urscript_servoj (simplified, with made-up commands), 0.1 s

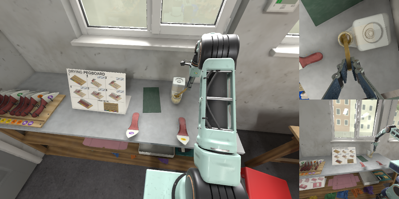R joints 1 54 -11 65 11 62 82, 657 -68 173, 0 1 -100, 100 -8 0, 13. Torso joints 408. Base. Head 6 49. Camera -2 143 761, 66 7 -75, 10 -99 0
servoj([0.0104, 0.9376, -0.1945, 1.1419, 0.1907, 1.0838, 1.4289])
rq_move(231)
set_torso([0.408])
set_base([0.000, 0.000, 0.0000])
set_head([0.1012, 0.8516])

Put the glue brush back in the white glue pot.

servoj([-0.0785, 0.9159, -0.2470, 1.1506, 0.1257, 1.0890, 1.4972])
rq_move(237)
set_head([0.0982, 0.8502])
